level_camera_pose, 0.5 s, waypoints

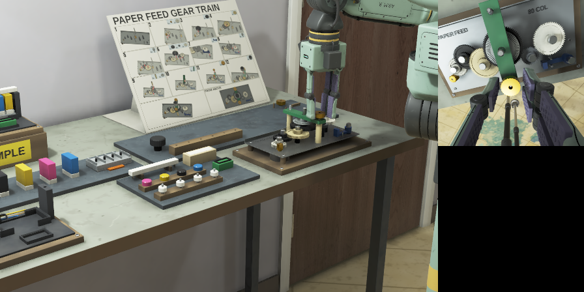R 223 463 1524, 0 100 -1, 91 0 42, 31. Base. Camera 570, 0 34 94, 100 -1 0
R556616631500600499591500542031 B500500500

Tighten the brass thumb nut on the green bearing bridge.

R556616631500600500503500600031
